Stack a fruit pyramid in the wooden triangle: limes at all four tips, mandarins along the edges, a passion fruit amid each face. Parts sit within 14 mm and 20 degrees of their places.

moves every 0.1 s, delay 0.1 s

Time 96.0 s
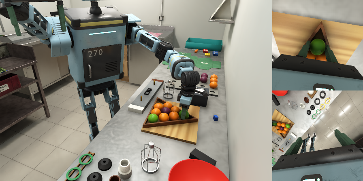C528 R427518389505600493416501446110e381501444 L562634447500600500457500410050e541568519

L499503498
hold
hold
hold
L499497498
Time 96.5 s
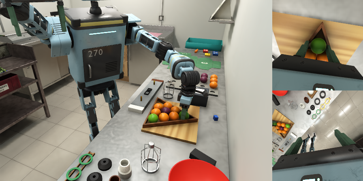C528 R427518389505600493416501446110e381501444 L563634447499600501457500410058e541568520

L499490499500500500508
L501476503500501500500e514487509
L502466510500502500500e522483516
L504470526500503501500e532488531
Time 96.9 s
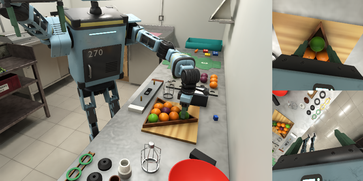C528 R427518389505600493416501446110e381501444 L563628448500600500456500410066e547564523

L505480540500504502500
L507484548500505503500
L507484551501506503500
L508484552501507503500
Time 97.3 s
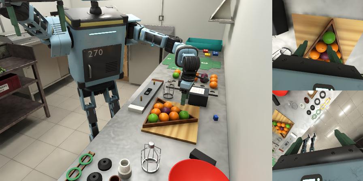C528 R427518389505600493416501446110e381501444 L565619462498600500451499413066e559563538

L507484552501507503500
L507484552501507503500
L508484552501507503500e514490550
L508485552501508503500e510489550
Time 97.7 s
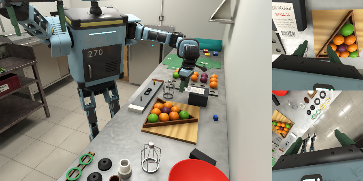C528 R427518389505600493416501446110e381501444 L568612484495600501443498418066e569561560

L507485552500508503500
L507490553500508503500
L508498554501508503500
L508505553501508503500
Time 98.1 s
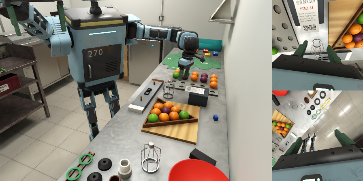C528 R427518389505600493416501446110e381501444 L571606507491600501434495425066e572557582

L508511553501508503500
L507514552501507503500
L507515551501507503500
L507516551500508503500
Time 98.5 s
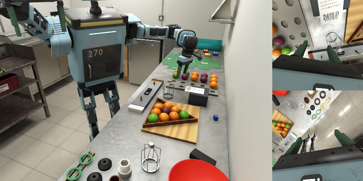C528 R427518389505600493416501446110e381501444 L575611532487599504425493434066e568553608

L507516552500508503500
L507515552501507502500
L507515551501506502500
L508516551500506502500
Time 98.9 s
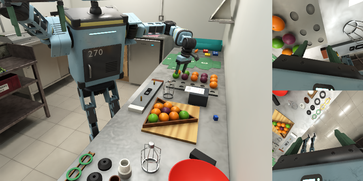C528 R427518389505600493416501446110e381501444 L578617555484599506418490443066e561548624

L508515550500506502500
L506514544500505502500e485492520
L505512537500504502500
L504509526500503501500
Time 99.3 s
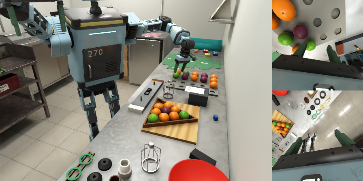C528 R427518389505600493416501446110e381501444 L581623573482598507415488449066e555544632

L502506517
L501503508
hold
hold
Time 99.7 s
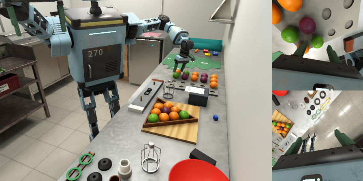C528 R427518389505600493416501446110e381501444 L582626581481598507413487452066e552542635

L499505500501500500497
L497512501501500500494
L495519502
L495522503500500500497
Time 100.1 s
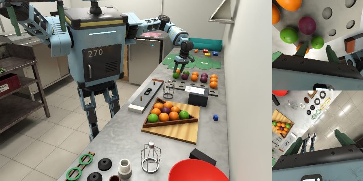C528 R427518389505600493416501446110e381501444 L581628582481598508413488452060e553543634

L496518503
L498511502
L499505501
hold
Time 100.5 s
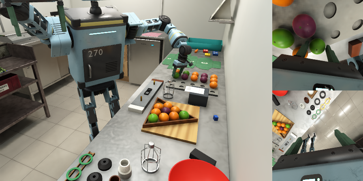C528 R427518389505600493416501446110e381501444 L580636583481598508413488452057e554543633

hold
L500500500500500500460
L500500500500500500460
L500500500500500500490
